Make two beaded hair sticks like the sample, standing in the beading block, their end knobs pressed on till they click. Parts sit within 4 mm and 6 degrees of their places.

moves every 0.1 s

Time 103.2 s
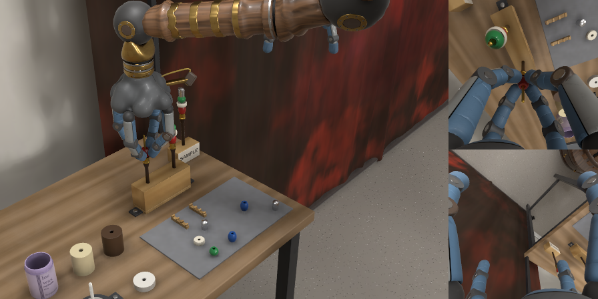C532 R546641602500600500427500432195t500390679i609500679m500609679r391500679e624589534 L458673521500600500594500466015t500517679i517500679m499482679r482500679e552576483

Lt500503499i502500499m500498499r498500499
Lt500503500i503500500m500497500r497500500
Lt500505500i505500500m500495500r495500500
Lr495500500
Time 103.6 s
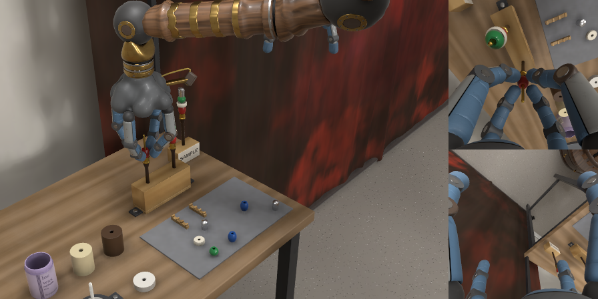C532 R546641602500600500427500432195t500390679i609500679m500609679r391500679e624589534 L458672521500600500594500466022t500521678i521500678m499479678r479500679e552576483

Lt500503500
hold
L501493499i501500500
L501483499m501499500
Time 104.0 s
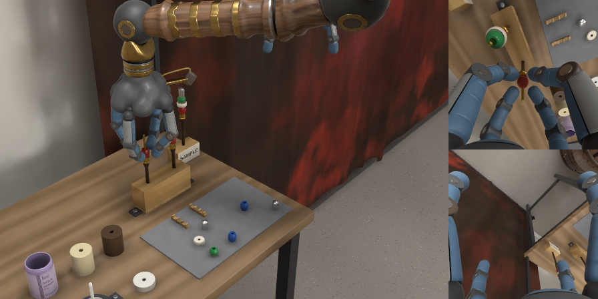C532 R546641602500600500427500432195t500390679i609500679m500609679r391500679e624589534 L458671521500600500594500466028t500524678i523500678m499476678r476500679e552576483

L500472499
L500462499e504492511
L501462499e504491512
L501471499
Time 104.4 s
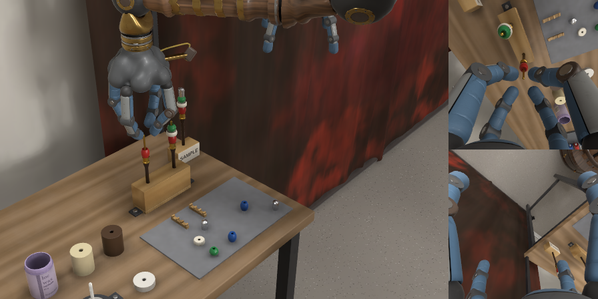C532 R546640602500600500427500432195t500390679i609500679m500609679r391500679e624589534 L458657522499600500594501466029t500524678i524500678m500476678r476500679e556574486

L500482498
hold
hold
hold
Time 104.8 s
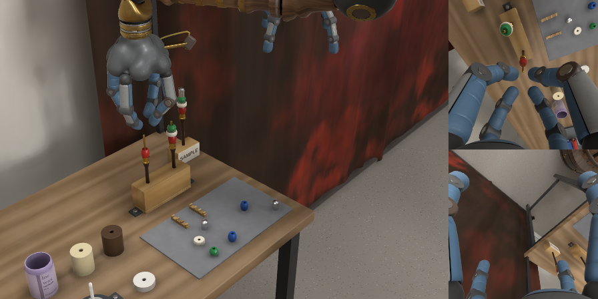C532 R546641602500600500427500432195t500390679i609500679m500609679r391500679e624589534 L458652521500600500594500466029t500524678i524500678m500476678r476500679e556573487

hold
L501499499t500505502i507500503m500496502r494500503
Lt500525507i533500509m500475507r468500509
Lt500552508i582500502m500445508r419500502
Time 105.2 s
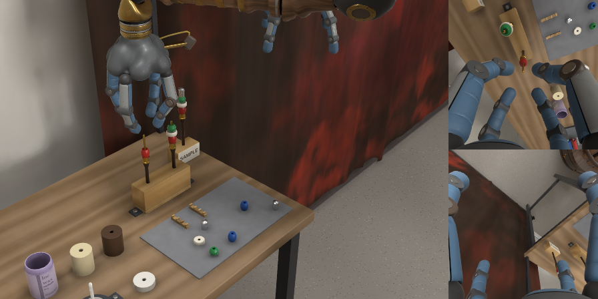C532 R546640602500600500427500432195t500390679i609500679m500609679r391500679e624589534 L458652521500600500594500466059t500540684i544500685m500462684r457500686e556573487

Lt500567501i600500485m500428500r400500484
Lt500558493i586500471m500439493r420500476
Lt500535492
Li520500485r484500489
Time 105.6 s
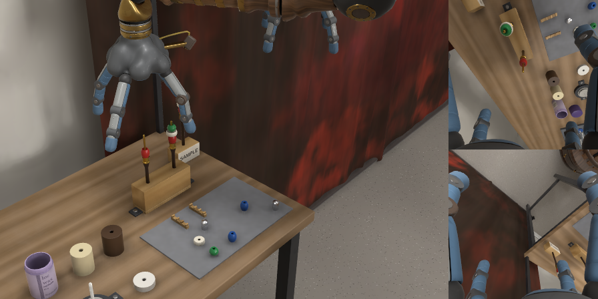C532 R546641602500600500427500432195t500390679i609500679m500609679r391500679e624589534 L458652521500600500594500466191t500606680i639500664m500395681r366500667e556573487

Li507500494r489500491
Lr491500492
Lt500496500m500501500
L502500497t500488500m500507500
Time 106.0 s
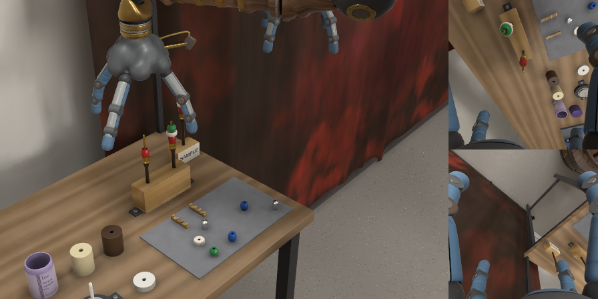C532 R546641602500600500427500432195t500390679i609500679m500609679r391500679e624589534 L458652521500600500594500466196t500607679i646500658m500392679r355500658e556573487

L504500494t500488500m500511500
L506501492t500491499m500511499
L507502491t500494499m500510499
L509504489t500495500m500511500
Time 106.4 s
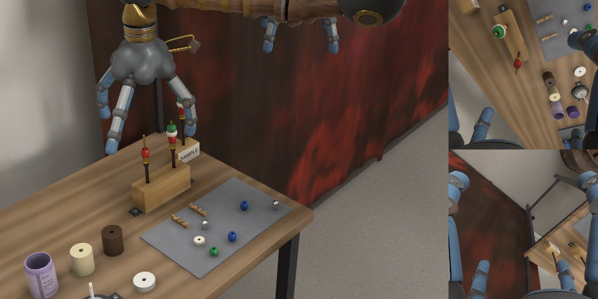C532 R546640602500600500427500432195t500390679i609500679m500609679r391500679e624589534 L460653518500600500594500466168t500594679i646500658m500406679r354500657e559575484

L510506488500499500500t500495500m500512500
L511508486t500494500m500512500
L512510486t500493500m500512500
L512512486t500492500m500512500e508505493
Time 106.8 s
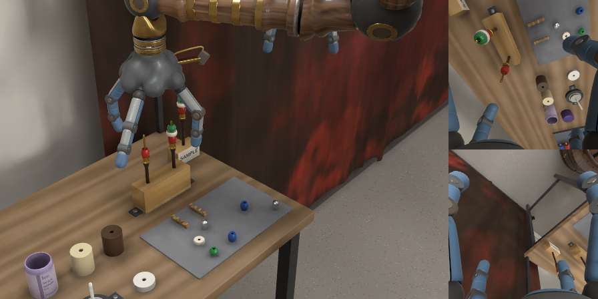C532 R546641602500600500427500432195t500390679i609500679m500609679r391500679e624589535 L465658513499600500594501467146t500586679i646500658m500421679r354500657e564578479

L512513487500499499500t500492500m500512500
L512512487t500492500m500512500
L511513486500499500500t500492500m500512500
L511514487t500492500m500512500
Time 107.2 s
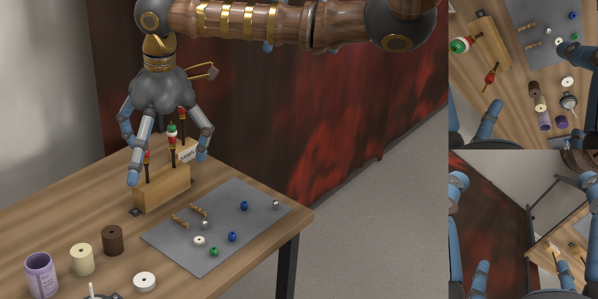C532 R546641602500600500427500432195t500390679i609500679m500609679r391500679e623589535 L470664507500600500595500468121t500576679i646500658m500436679r354500657e568581474

L511514487t500492500m500512500
L511514488t500490500m500512500
L510515488500499500500t500488500m500512500
L510515488t500488500m500512497
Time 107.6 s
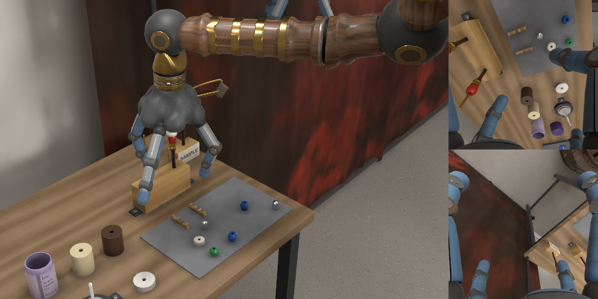C532 R546640602500600500427500432195t500390679i609500679m500609679r391500679e623589535 L475671502499600500595501469093t500563679i646500658m500450679r354500657e572584469

L510515488t500488500m500512492
L510515488500499499500t500488500m500511489
L510516488t500488499m500511487
L510516489t500488494m500511492
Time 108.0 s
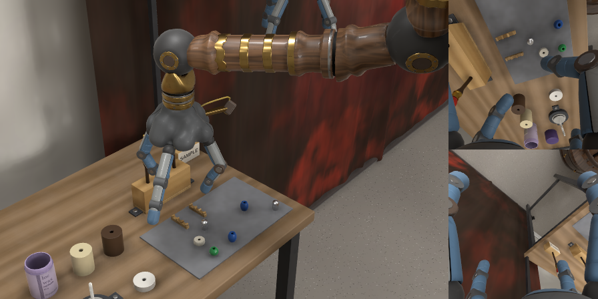C532 R546641602500600500427500432195t500390679i609500679m500609679r391500679e623589535 L479678497500600500595500470062t500547678i646500658m500465665r354500657e575586465

L509516489t500488490m500510496
L509516490500499500500t500490488m500503499
L509516490t500489490m500504499
L508517490t500490494
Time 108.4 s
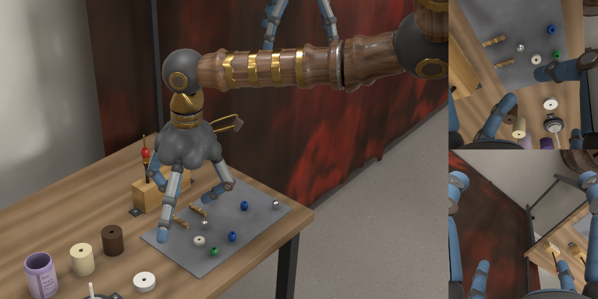C532 R546640602500600500427500432195t500390679i609500679m500609679r391500679e623589535 L483686493500600500596500471040t500532664i646500658m500472663r354500657e578587462

L509517490500499500500
L508517490t500497500m500502499r500500501
L507517491t500500499i498500502m500512493r503500503
L506516492t500504500i500499500m500500501r500500501
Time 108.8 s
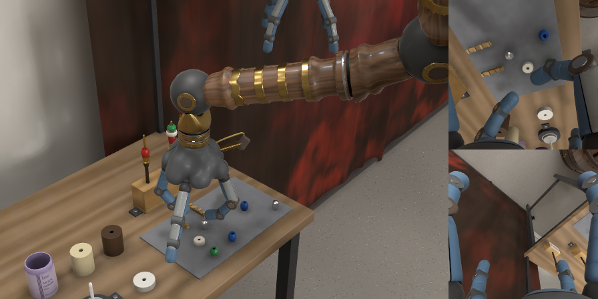C532 R546640602500600500427500432195t500390679i609500679m500609679r391500679e623589535 L486694490500600500596500471029t500528663i645500658m500479659r355500658e579587459

L505513494t500498500m500498502
L504511495500499500500i501500499
L503510497
L502508497
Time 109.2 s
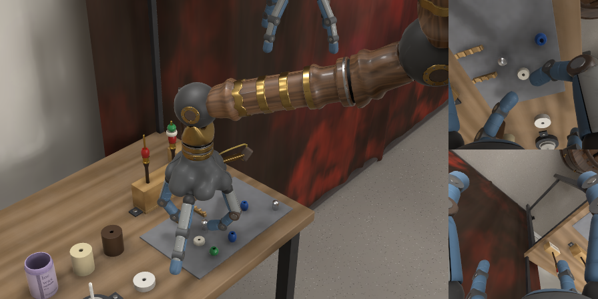C532 R546641602500600500427500432195t500390679i609500679m500609679r391500679e623589535 L487699488500600500596500472031t500526663i645500659m500475663r355500659e579588458

L501506498m500499500
hold
Li502500498
hold
hold
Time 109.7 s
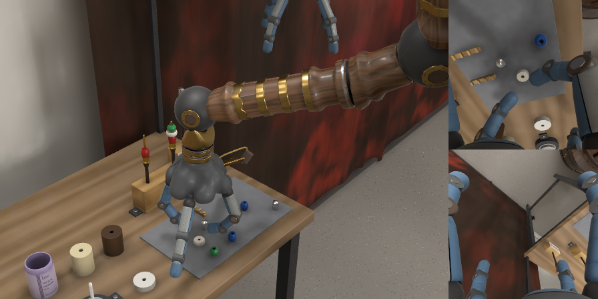C532 R546640602500600500427500432195t500390679i609500679m500609679r391500679e623589535 L487700488500600500596500472032t500526663i644500659m500474663r355500659e578588458

L500506499
L500514499
L500517499
L500517499
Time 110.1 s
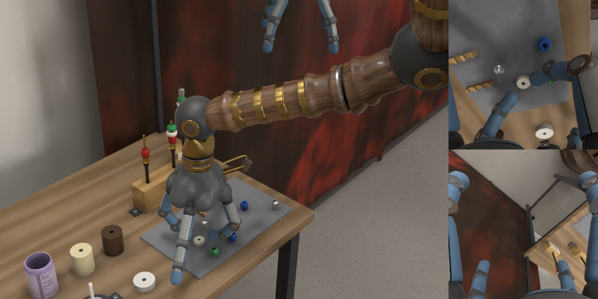C532 R546640602500600500427500432195t500390679i609500679m500609679r391500679e623589535 L487705488500600500596500472032t500526663i644500659m500474663r355500659e576589457

L500514498
L500509499
hold
hold
hold
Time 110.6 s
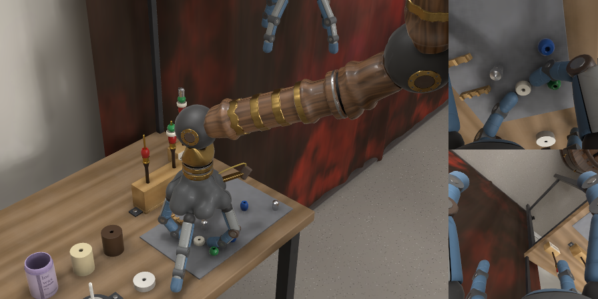C532 R546640602500600500427500432195t500390679i609500679m500609679r391500679e623589535 L487710488500600500596500472032t500526663i644500659m500474663r355500659e573589456

Lt500497500i502500498m500503500
Lt500495500m500505500
Lt500495500
Lt500495500m500505500
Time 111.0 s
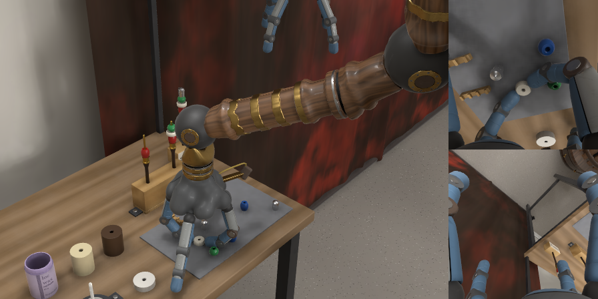C532 R546641602500600500427500432195t500390679i609500679m500609679r391500679e623589535 L487710488500600500596500472024t500521663i643500660m500478663r355500659e573589456

Lt500495500m500505500
Lt500498500m500502500
Lt500499498i502500498m500503497
Lt500497497i498500501m500506495r503500503
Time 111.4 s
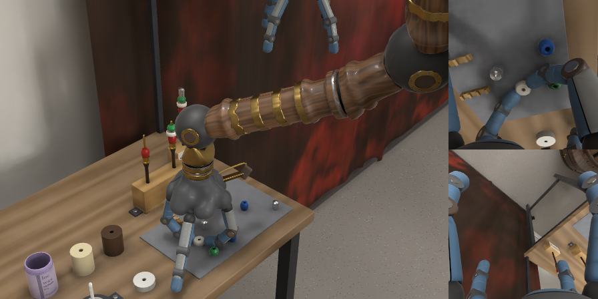C532 R546640602500600500427500432195t500390679i609500679m500609679r391500679e623589535 L487710488500600500596500472019t500519663i642500661m500480663r355500659e573589456

Li494500505r508500507
Lt500496498i492500506r510500508
Li493500505m499505498r509500507
Li493500505r508500506
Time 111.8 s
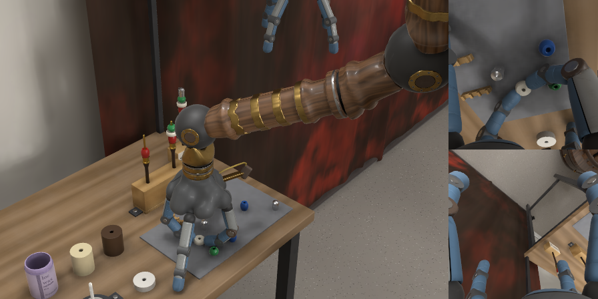C532 R546640602500600500427500432195t500390679i609500679m500609679r391500679e623589535 L487710489500600501596500472018t500518663i635500667m500481662r365500667e573589456

Li494500504r507500505
hold
L500497497
L500492497
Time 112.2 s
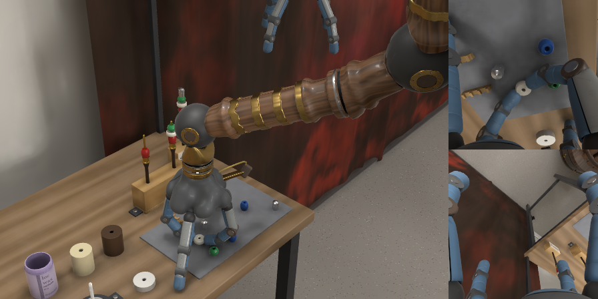C532 R546641602500600500427500432195t500390679i609500679m500609679r391500679e623589535 L487708488500600501596500472018t500518663i629500671m500481663r370500671e574589456

L500484498
L500476501
L497465503
L495457506
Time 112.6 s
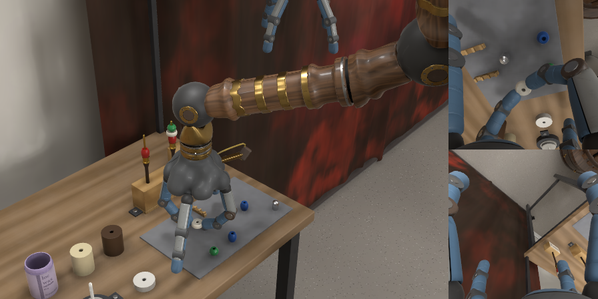C532 R546640602500600500427500432195t500390679i609500679m500609679r391500679e623589535 L486696489500600500596500472018t500518663i624500674m500481663r371500671e578588458

L491454511
L487454514
L484455517
L482457519t500496497i504500497m500506496
